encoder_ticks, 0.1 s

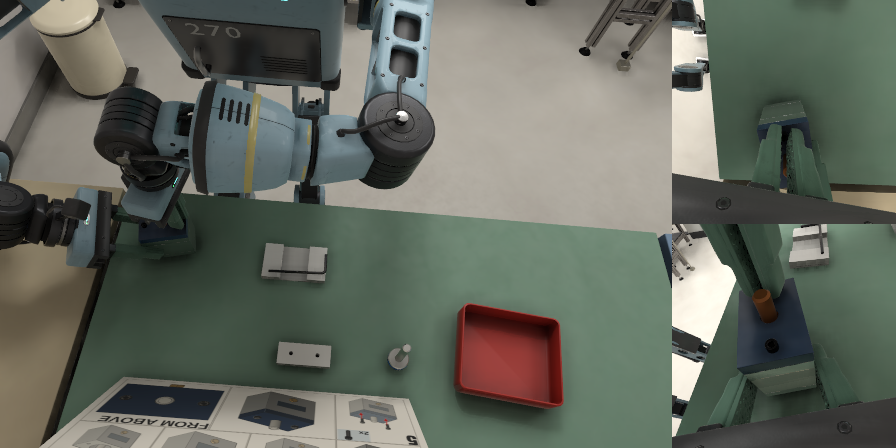R joints 90 50 -79 102 125 -58 -71, 451 -106 31, -19 80 -57, 97 24 0, 48. L joints 110 3 -82 91 86 -99 167, 438 -58 86, 2 1 -100, 99 -16 2, 7. Torso joints 434. Base. Camera 769 176 740, -46 1 -89, -7 100 5
3075,2620,1149,3203,3469,1387,1244,48,3301,2087,1119,3083,3021,925,3953,7,434,0,0,2048

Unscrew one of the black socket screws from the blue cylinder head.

3075,2621,1149,3204,3468,1390,1245,38,3300,2087,1119,3083,3021,925,3954,13,434,0,0,2048
